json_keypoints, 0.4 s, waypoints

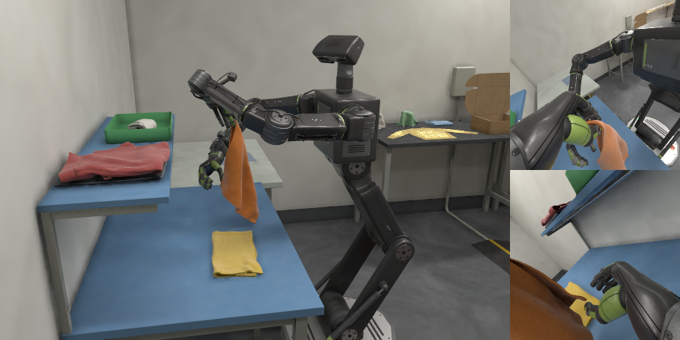R 528 17 999, -33 86 -39, 93 36 0, 31, tips 15 25 124, 21 71 125, 4 73 125, -12 71 122, -28 74 109. L 458 65 1227, -38 2 -92, 27 96 -9, 0, tips 16 -43 122, 21 -58 124, 4 -57 123, -13 -55 122, -28 -56 109. Base. Camera 624 1635 1574, -14 -94 -31, -99 16 -1
{"right": {"points": [567.6, -86.2, 1045.9, 504.0, 7.8, 999.2, 552.0, 26.1, 999.0], "thumb": [15.4, 25.5, 124.1], "index": [21.0, 71.1, 125.2], "middle": [4.1, 72.6, 125.2], "ring": [-12.3, 71.4, 121.9], "little": [-27.9, 73.9, 109.4]}, "left": {"points": [503.4, 63.1, 1337.5, 460.2, 74.9, 1225.7, 454.9, 55.7, 1227.6], "thumb": [15.9, -42.7, 122.1], "index": [20.5, -57.7, 124.5], "middle": [3.8, -56.6, 123.4], "ring": [-12.7, -54.5, 121.5], "little": [-27.8, -56.2, 109.2]}, "base": [0.0, 0.0, 0.000]}

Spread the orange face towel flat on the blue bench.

{"right": {"points": [563.5, -52.6, 1042.8, 499.6, 40.1, 993.5, 548.8, 58.9, 993.4], "thumb": [15.4, 24.5, 124.1], "index": [21.0, 71.5, 125.2], "middle": [4.1, 73.3, 125.1], "ring": [-12.3, 71.3, 121.9], "little": [-28.0, 73.9, 109.4]}, "left": {"points": [503.6, 62.8, 1337.3, 460.3, 74.6, 1225.6, 454.9, 55.4, 1227.4], "thumb": [16.0, -48.2, 120.0], "index": [20.3, -52.8, 122.8], "little": [-27.7, -56.7, 109.2]}, "base": [-0.2, 0.0, 0.000]}
